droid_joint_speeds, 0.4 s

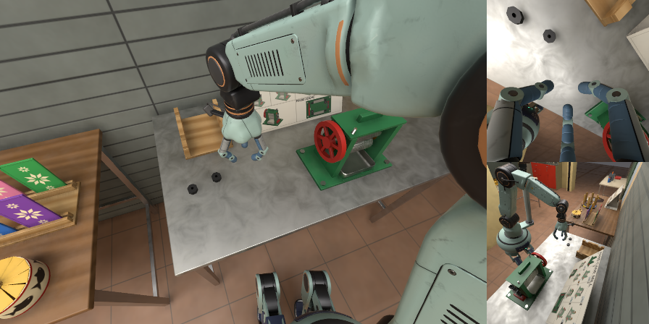R joints -29 8 101 -11 62 95, 401 186 155, 2 -7 -100, 47 -88 7, 43, tips 0 -34 146, 24 13 145, -24 14 145. Torso joints 115. Base. Camera 63 206 593, 57 -3 -82, -5 -100 0

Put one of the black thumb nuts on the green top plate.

[-0.38, 0.30, -0.14, 0.02, -0.13, -0.76, 0.67, 0.000, 0.006, 0.001, 0.000, 0.002, 0.000, 0.000, 0.000, 0.000, 0.000, 0.000, 0.000, 0.000]
